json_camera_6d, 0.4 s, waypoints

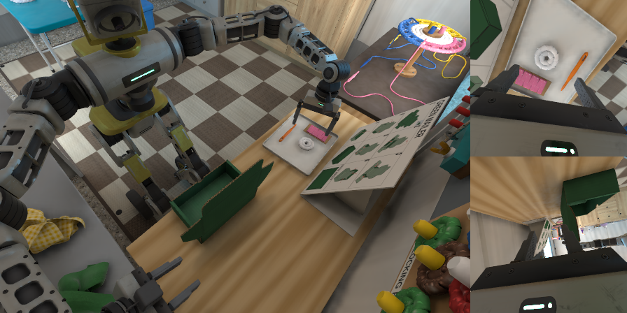R -105 245 484, 58 -15 80, -69 -61 39, 50. L 273 -108 841, -12 69 72, -91 -37 21, 110. Base. Camera 687, 6 -57 -82
{"right": {"position": [-0.105, 0.245, 0.484], "rotation": [-0.425, 0.779, 0.460, -0.692, -0.608, 0.389], "gripper": 0.050}, "left": {"position": [0.273, -0.108, 0.841], "rotation": [-0.406, 0.625, -0.666, -0.906, -0.370, 0.206], "gripper": 0.110}, "base": [0.000, 0.000, 0.000]}

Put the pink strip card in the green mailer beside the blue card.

{"right": {"position": [-0.105, 0.245, 0.484], "rotation": [-0.425, 0.779, 0.460, -0.693, -0.608, 0.389], "gripper": 0.050}, "left": {"position": [0.334, -0.133, 0.871], "rotation": [-0.629, 0.518, -0.580, -0.763, -0.553, 0.335], "gripper": 0.110}, "base": [0.000, 0.000, 0.000]}
